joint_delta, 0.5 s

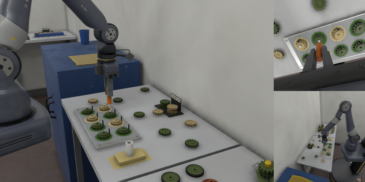R joints 8 30 110 0 40 7, 407 -51 910, 0 0 -100, -26 -97 0, 16. Torso joints 524. Base. Camera -113 -849 1275, 59 72 -36, 77 -64 -1

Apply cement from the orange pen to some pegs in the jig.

R601487500500513400484 B500500500
